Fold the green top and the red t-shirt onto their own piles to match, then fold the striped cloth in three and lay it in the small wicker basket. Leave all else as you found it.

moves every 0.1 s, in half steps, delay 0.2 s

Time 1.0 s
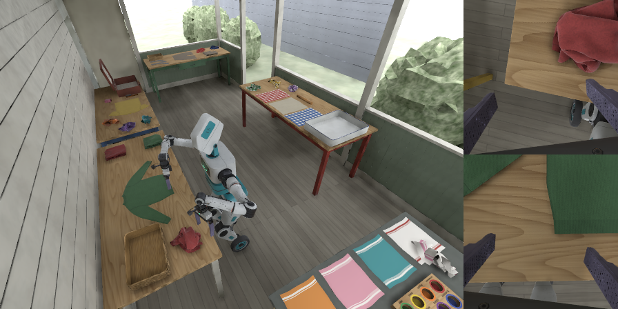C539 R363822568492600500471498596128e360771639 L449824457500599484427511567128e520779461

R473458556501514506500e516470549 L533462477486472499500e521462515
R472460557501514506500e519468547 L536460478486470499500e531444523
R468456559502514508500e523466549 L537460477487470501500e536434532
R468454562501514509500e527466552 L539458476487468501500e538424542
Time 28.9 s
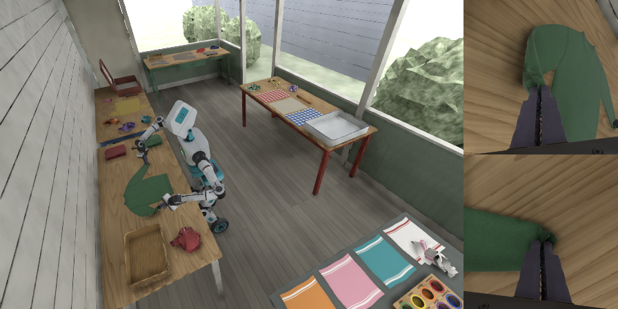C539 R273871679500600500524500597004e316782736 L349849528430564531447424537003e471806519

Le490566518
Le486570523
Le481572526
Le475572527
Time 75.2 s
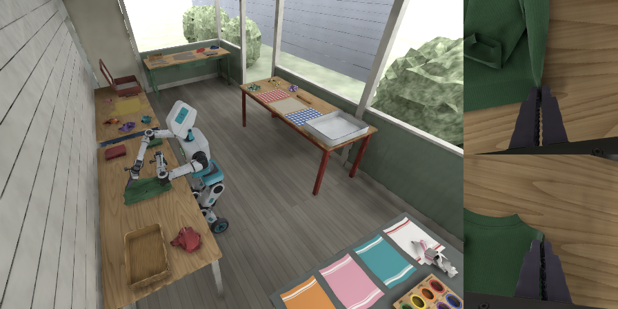C539 R258859593444581483456488589004e307779672 L333863629493599513456485589005e366797550

R512508478514500508500 L509506480511500507500e532508452
R509514480514500508500 L507512484511500507500
R508518486514500508500 L506516487512500504500
R505522490513500506500 L505522490512500504500
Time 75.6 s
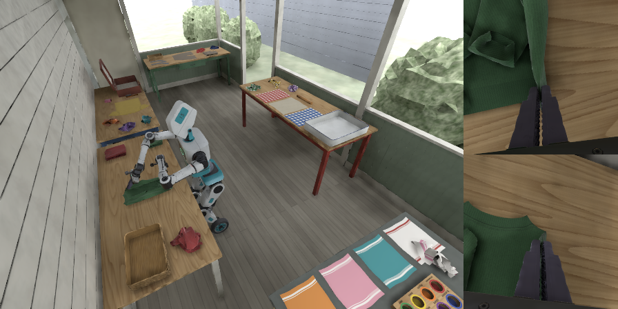C539 R260860588440580491457478587004e310780664 L335863626489597521457476587005e371799542

R505522492511500507500 L504522495510500505500
R502516496508500505500 L502514499507500503500
hold
hold
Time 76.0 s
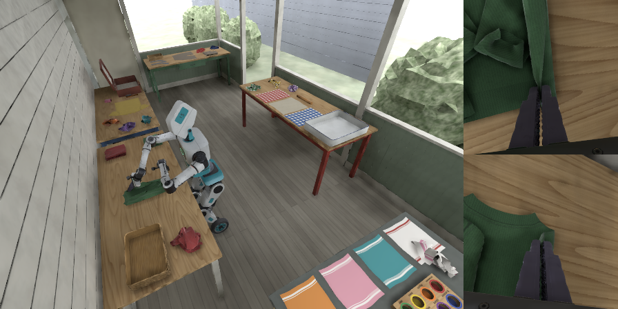C539 R261865585436577499459466585004e315784654 L336868624485594530458466584005e378804535

hold
hold
hold
L500500500501500502500
hold
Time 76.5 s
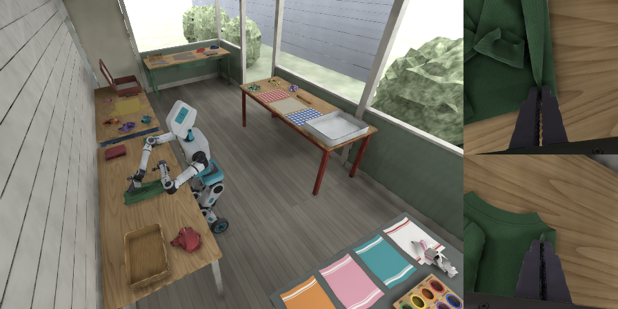C539 R261865585436577499459466584004e315784654 L336868624485594531458466584005e378804535

hold
hold
L500500500
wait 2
R500500500500500500510 L500500500499500498500
R500500500495500496504 L500500500492500495503
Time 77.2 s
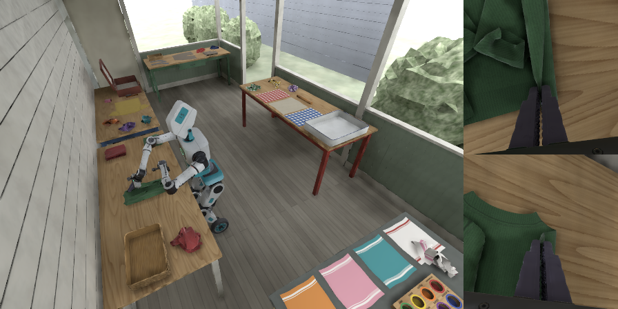C539 R261865585436577499459466584004e315784654 L336868623484594531458465584005e378804534

R498502501489500493508 L500500500484500493507
R498502504484500493500 L500502500483500492500
R500502500484498493504 L500502500483500492508
R500500500483500492500 L500500500483500492500
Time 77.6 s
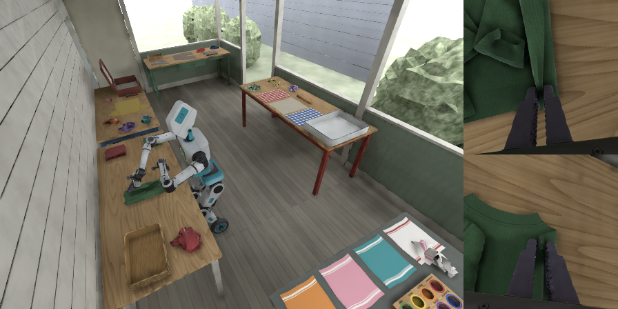C539 R261865585438579495458472586014e313784657 L336868624488596524457473586012e375803537

R500500500485500491506 L500500500482500490506
R498500501486500492500 L500500500480500491500
R500500500486500492500 L502500499483500492500
R505500492 L504500491491500496500
